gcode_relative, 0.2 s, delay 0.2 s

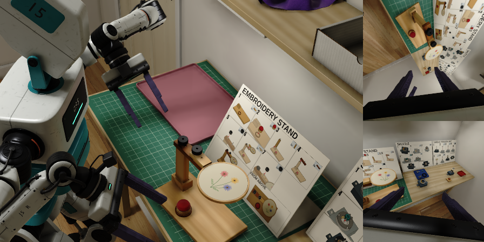R 461 -383 345, 76 7 -64, 9 -100 0, 128. L 383 -43 372, 58 -50 -64, 80 50 33, 74. Base. Camera 621 -1086 1275, -11 75 -65, 99 14 0

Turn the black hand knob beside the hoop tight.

M2
